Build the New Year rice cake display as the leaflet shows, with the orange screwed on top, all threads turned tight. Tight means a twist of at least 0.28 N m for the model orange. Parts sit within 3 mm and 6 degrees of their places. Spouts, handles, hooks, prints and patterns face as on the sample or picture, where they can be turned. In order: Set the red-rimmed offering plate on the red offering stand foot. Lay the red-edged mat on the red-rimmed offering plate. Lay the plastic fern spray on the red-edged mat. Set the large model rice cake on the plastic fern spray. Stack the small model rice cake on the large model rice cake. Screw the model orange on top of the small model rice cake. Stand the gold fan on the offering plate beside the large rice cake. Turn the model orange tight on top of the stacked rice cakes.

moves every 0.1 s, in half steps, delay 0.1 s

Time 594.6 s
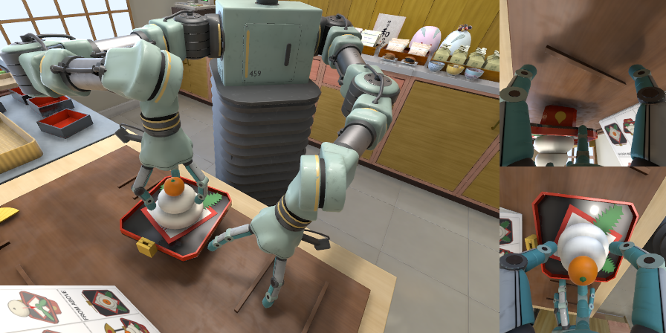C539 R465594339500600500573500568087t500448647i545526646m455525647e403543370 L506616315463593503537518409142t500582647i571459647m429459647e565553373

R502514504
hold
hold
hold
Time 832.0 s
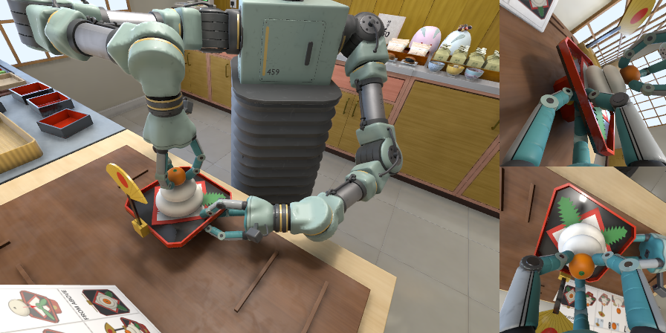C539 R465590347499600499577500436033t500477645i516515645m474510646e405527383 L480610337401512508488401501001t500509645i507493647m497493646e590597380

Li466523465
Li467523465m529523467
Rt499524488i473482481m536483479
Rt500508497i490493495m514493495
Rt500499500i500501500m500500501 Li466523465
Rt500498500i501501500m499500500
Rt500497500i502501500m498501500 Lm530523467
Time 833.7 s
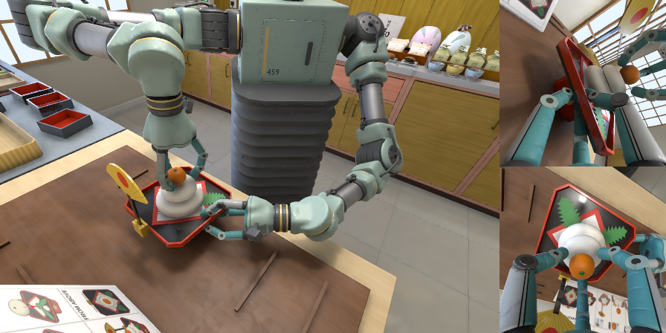C539 R465590347500600499577500436051t500467646i528517646m471516647e405527383 L480610337401512508488401501001t500508645i507493647m497493646e591597380

R498492494
hold
hold
hold
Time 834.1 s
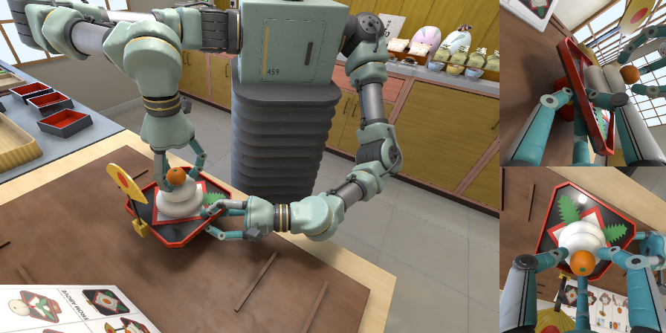C539 R464589346500600500576500435051t500467646i529517646m471516647e405526383 L480610337401512508488401501001t500508645i507493647m497493646e591597380

hold
Rt500504500i497497500m505498500
hold
Rt500504500i496498500m505497500
Rt500504500i496498500m505497500
Rt500504500i496498500m505497500
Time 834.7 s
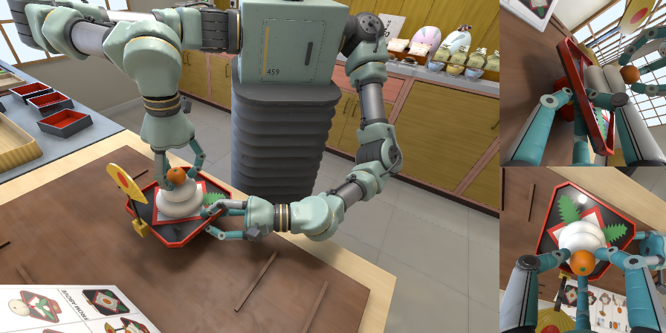C539 R464589346500600500576500435043t500471646i526515646m475515647e405526383 L480610337401512508488401501001t500508645i507493647m497493646e591597380

Rt500504500i496498500m505497500
Rt500501500i500499500m502499499
Rt500513495i484490492m518490491
Rt500526487i469482480m533481478
Rt500534479i460477468m541476466
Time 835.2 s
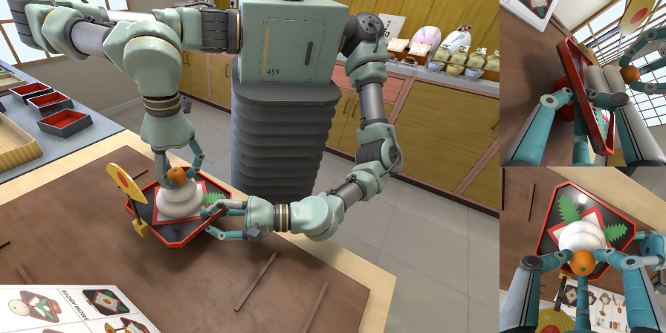C539 R464589346500600500576500435035t500474646i523513646m479512647e405526383 L480610337401512508488401501001t500508644i507493647m497493645e591597380

Rt500531482i463479472m538478470
Rt500525487i469483480m532482478
Rt500523489i471484482m530483480
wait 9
R502502503500498500500 L501498502500502500500
R502508503500496500500 L500498500499504498500
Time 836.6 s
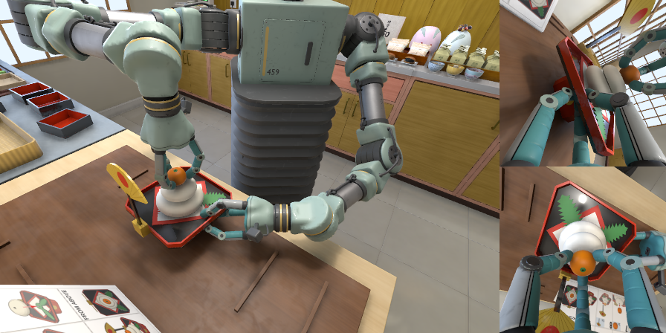C539 R464589346500600500576500435034t500475646i522513646m479512646e405526383 L481610337401512508488401501001t500508644i507493647m498492645e591597380

R502510503500494500500 L499498498499506498500
R502510503501492502500t500526486i467482478m534481476 L499498498499506498500
R501508502501492502500t500529484i465480475m538480472 L498498497500506500500
R501508502501492502500t500532481i462478471m541478467 L498498497500506500500
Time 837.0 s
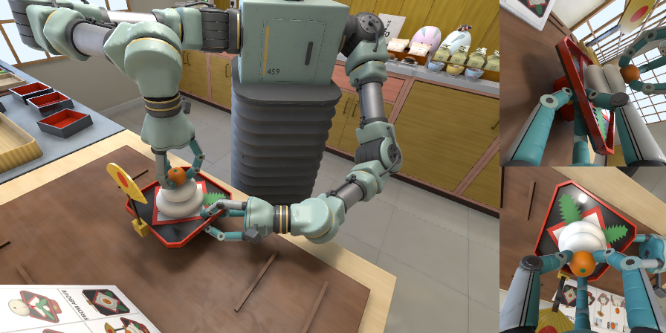C539 R464589346500600499578500438033t500475645i521513645m478511646e404527383 L480610337401512511488401501001t500508644i507493647m498492645e589596379

Rm541479467
Ri463477471
R502508503m542480468 L498498501500502500500
hold
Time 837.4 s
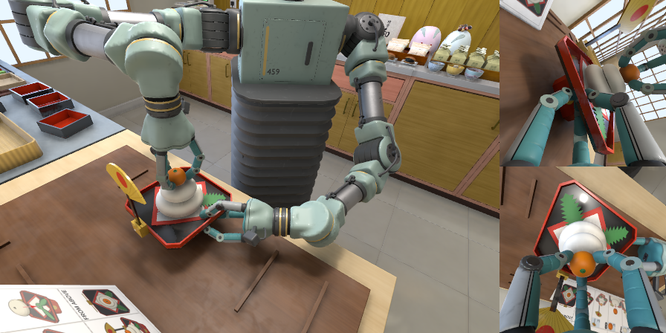C539 R464590346500600499580500439033t500476645i520514645m478511646e405527383 L480610336402512513488401502001t500508644i507493647m498493645e588595378

hold
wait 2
Ri464476472m542481468 L498498501500502500500
L497498499500504500500
L497498499500506500500
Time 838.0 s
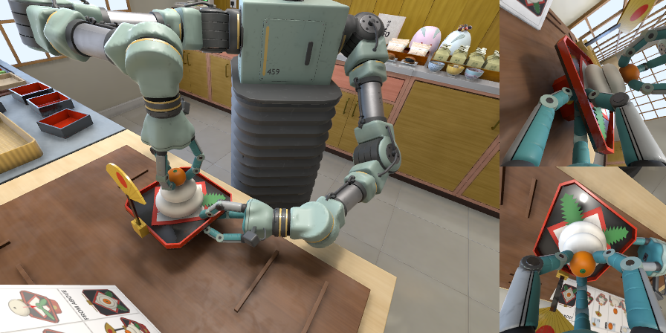C539 R464590346499600499580500439033t500476645i520514645m478511646e405527383 L480610336402512514488401501001t500508644i507493647m498493645e587595378

L496498498500506500500
L496498498499506498500
Ri465475472m543482467 L496498498499506498500
hold
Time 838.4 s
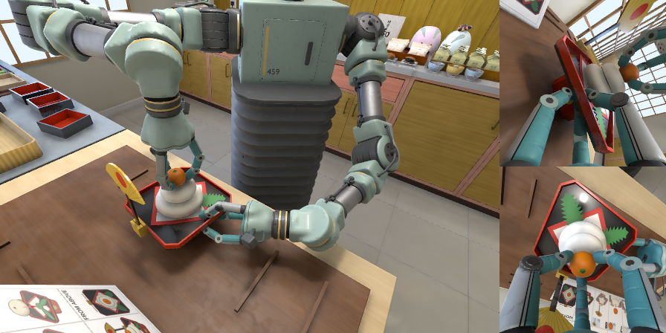C539 R464590346499600499579500439033t500476645i520514645m477511646e405527383 L480610336402512517488401502001t500508644i507493647m498492645e585593377

hold
hold
hold
R503504505502484499500
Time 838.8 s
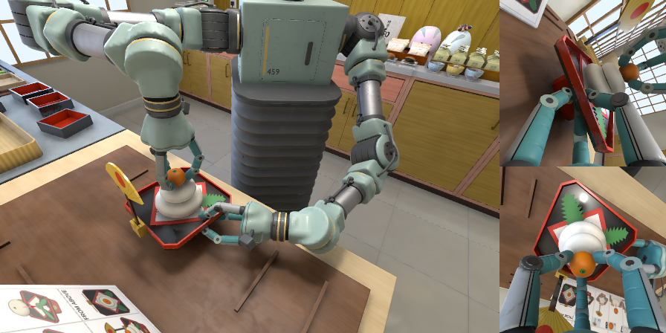C539 R464590346499600499579500439033t500476645i520514645m477511646e405527383 L480610335403512519488401502001t500508644i507493647m498493645e584592376

R503500505502470499500
R503500505502460499500i466474472m544483467
R503500505501456502500
R503500505501454502500t499531482i469472473m546484467
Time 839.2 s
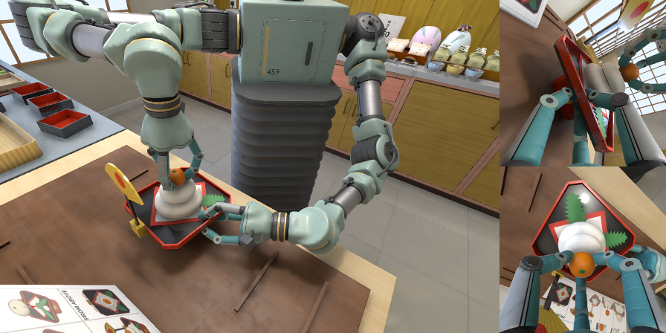C539 R464590346500600499587500450033t500476645i517515644m476510646e404528383 L480610335403512519488401502001t500508644i507493647m498493645e584592376

R505500504501452502500i471471473m547486466
R506498506502452499500t499532482i473469474m549487466
R506498506502452499500
R506498506502452499500t499532481i476466474m551491465
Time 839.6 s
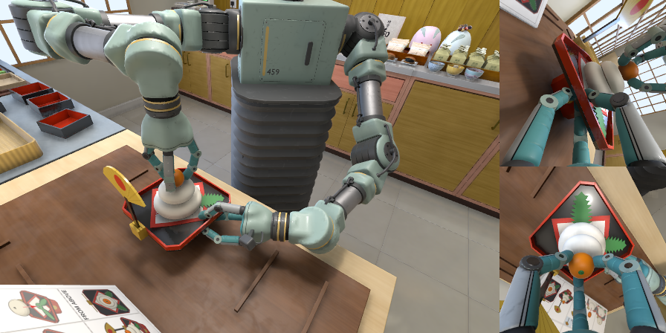C539 R464590346499600499596500471034t500476645i513517644m473506646e405529383 L480610335403512519488401502001t500508644i507493647m498493645e585592376

R506498506502450499500 L498498501i465523465
R507498507502450499500t499532481i479464474m553494465
R507498507502450499500t499532481i481462474m554496464
R508498509503450501500t498532481i482461474m555498464
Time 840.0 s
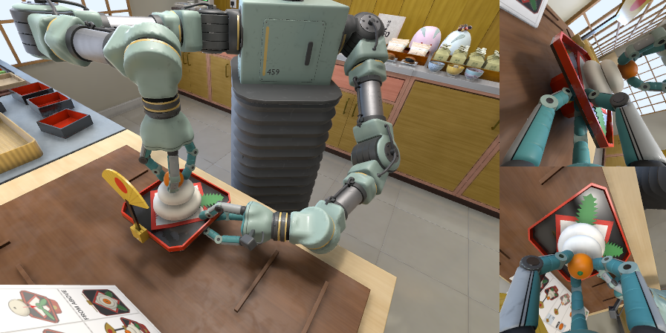C539 R464590345499600499600501494034t500476645i509519643m470502645e404530383 L480610335403512519488401502001t500508644i507493647m497493645e585593376

R508498509502448499500t498532481i484459474m557500464
R508498509502448499500t498532481i487457474m558503463
R507496507502448499500t498532481i489456474
R509496506502448499500t497532481
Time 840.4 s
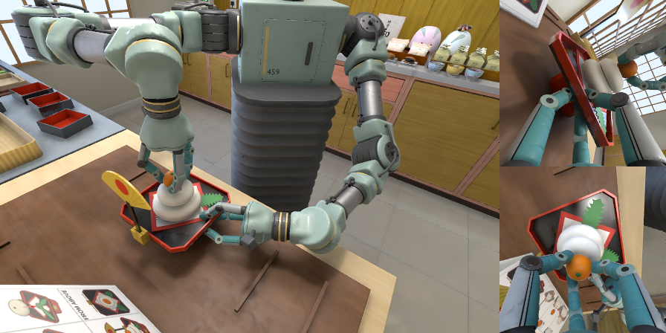C539 R464590346499600499598502518036t500475645i503520641m467496644e404531383 L480610335403512519488401502001t500508644i506493647m497493646e585593376

R509496506503448498500t497532481m561507464
R512496507502448496500t497532481i495456477
R512496507502450496500t497531481
R510496508501448497500t497530482
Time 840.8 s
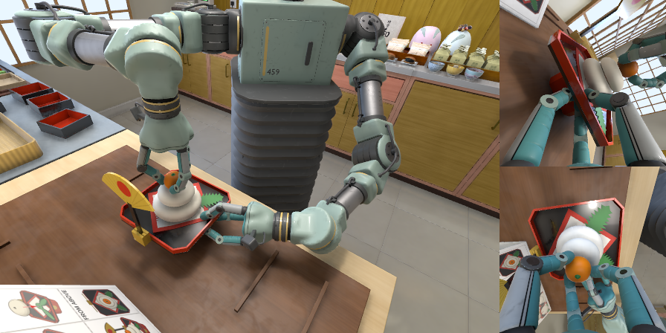C539 R463590346498600499591502540037t500478644i497522639m466493643e404533382 L481610335402512519488401502001t500508644i506493647m497492646e585593376

R511498510502450499500t497529483
R511498510503460498500t497529483i498453478
Rt497528483
Rt497527483
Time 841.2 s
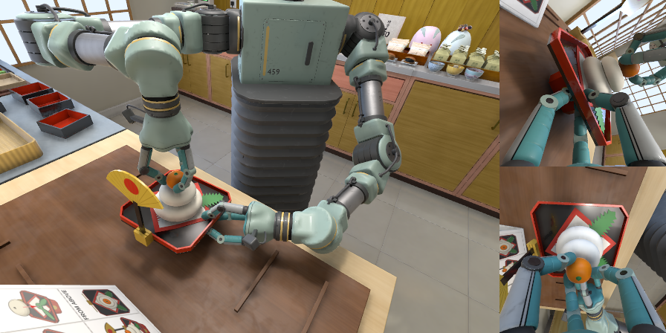C539 R464589345499600498582502558036t500479643i498524639m468492643e404534383 L481610335402512519488401502001t500508644i506493647m497492646e586593376

Rt497528483m558512466
Rt497529483
R511500510502490499500t497529482
R510500508502498499500t497529482
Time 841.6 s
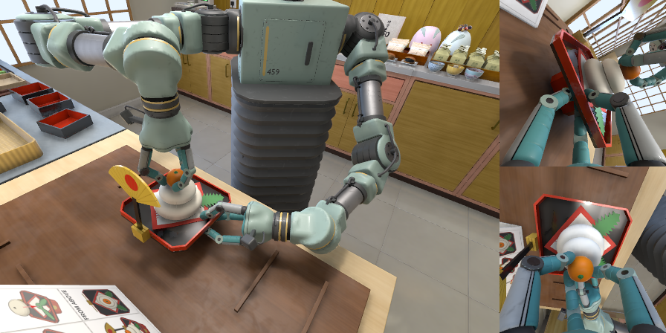C539 R464589345499600499581501559036t500479644i498524639m470491643e404534382 L481610335403512519488401502001t500508644i506493647m497492645e585592376

R508500509502510499500t497529483
R508502509502524499500t497529483
R508502509502532499500t497529483i496451477
R509500506501536497500t497529483
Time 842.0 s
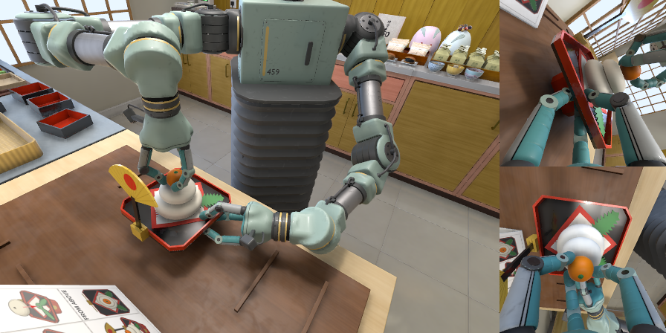C539 R464589346499600499586501552036t500478644i499524639m470491643e404534382 L480610335403512519488401502001t500508644i507493647m497492645e585592376

R508500505501538497500t497529482
R507500503500540500500t497529482m557512467
R507500503500542500500t497529482
R507500503500536500500t497529482
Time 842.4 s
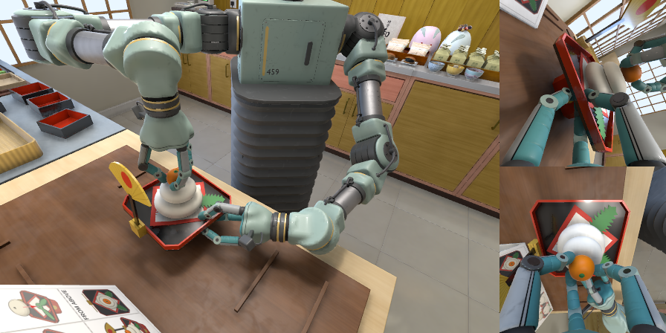C539 R464589346500600500595500532035t500478644i503525640m471494643e404532383 L480610335403512519488401502001t500508644i507493647m497492645e584592376

Rt497529482
Rt497530482
Rt497530482
Rt497531482
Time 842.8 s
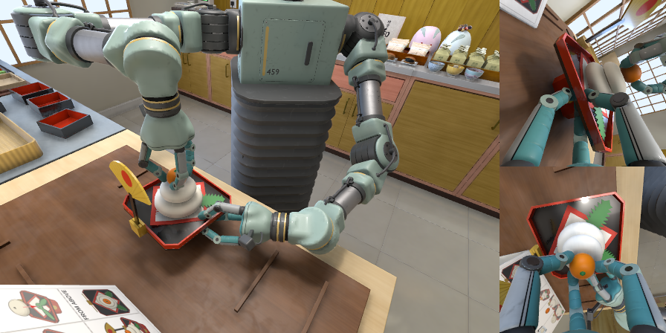C539 R464589346501600500598500520034t500477644i508523641m473496644e404531383 L480610335403512519488401502001t500508644i507493647m497492645e584592376

Rt497531481
R501498502500500500500t497531481i486453474
Rt497531481
Rt497531481
Rt497531481
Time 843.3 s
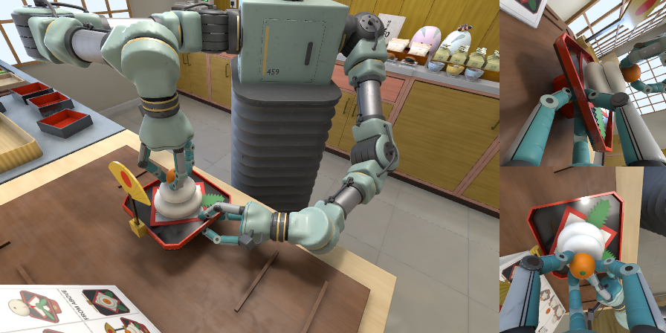C539 R464589346501600500598499519034t500477645i508523642m473497644e404532383 L480610335403512519488401502001t500508644i507493647m497492645e584592376

Rt497531481
R502496503500500500500t497531481
Rt497531481 Li466523465
Rt497531481 Li467523465m528523467
Rt497531481
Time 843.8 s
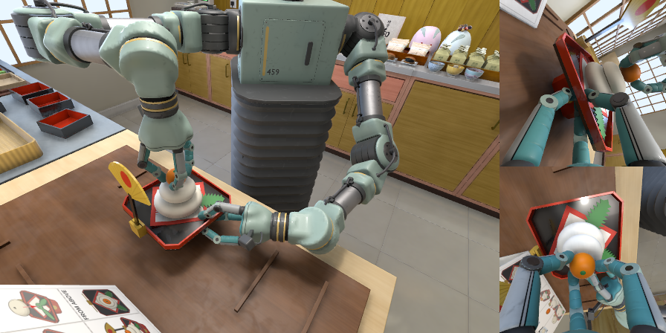C539 R464589346502600501598498519034t500477645i509523642m473497644e404532383 L479610335403512519488401502001t500508644i507493647m498492645e584592376

Rt498525487i482461477m549501470
Rt499509496i490487494m521497491
Rt500499500i500501500m499500500
Rt500499499i501502500m498501500 Li466523465m529523468
Rt500498499i503502500m498503500
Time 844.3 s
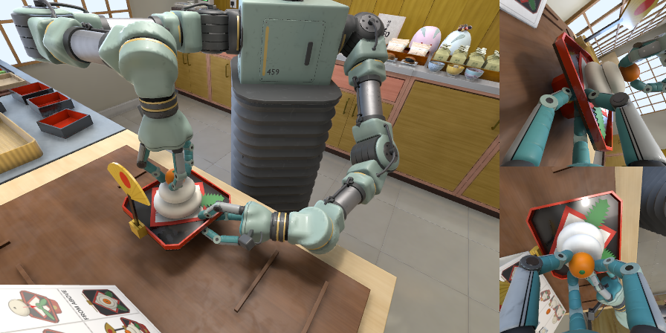C539 R464589346502600501598498519036t500474645i509522642m472496644e404532383 L479610335403512519488401502001t500508644i507493647m498492645e584592376

R504496502t500498499i504502500m498504500
Rt500495500i512499503m497513501 Li465523465
Rt500495501i513497504m496514502
Rt500494502i512496504m500515502
